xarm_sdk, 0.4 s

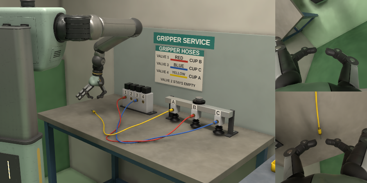R 484 -107 97, -2 12 -99, -69 72 10, 21, tips 0 -20 129, 23 103 129, 0 19 131, -23 103 129. L 383 402 231, 9 -9 -99, -40 91 -12, 21, tips 0 20 129, 23 -101 130, 0 -19 131, -23 -103 129. Base. Camera -1256 -940 645, 92 30 -25, 31 -95 0
right.set_servo_cartesian([483.8, -107.5, 96.6, 174.1, 4.2, -136.6])
right.set_gripper_position(143)
right.move_thumb(0.0, -20.1, 128.5)
right.move_index(23.0, 102.7, 128.9)
right.move_middle(0.0, 18.8, 130.7)
right.move_ring(-23.0, 102.6, 129.2)
left.set_servo_cartesian([382.5, 402.0, 231.3, -173.3, 3.0, -155.9])
left.set_gripper_position(142)
left.move_thumb(0.0, 20.0, 128.6)
left.move_index(23.0, -101.4, 130.3)
left.move_middle(0.0, -18.7, 130.6)
left.move_ring(-23.0, -102.6, 129.0)
base.move(0.0, 0.0, 0.0)

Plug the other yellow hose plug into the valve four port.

right.set_servo_cartesian([484.8, -97.3, 79.8, 173.9, 4.7, -135.9])
right.set_gripper_position(142)
right.move_thumb(0.0, -20.0, 128.9)
right.move_index(23.0, 103.2, 128.5)
right.move_middle(0.0, 18.9, 130.6)
right.move_ring(-23.0, 102.1, 129.7)
left.set_servo_cartesian([382.4, 401.1, 231.8, -173.4, 3.0, -156.0])
left.set_gripper_position(144)
left.move_thumb(0.0, 20.3, 128.7)
left.move_index(23.0, -102.9, 129.3)
left.move_middle(0.0, -18.3, 131.0)
left.move_ring(-23.0, -102.5, 129.4)
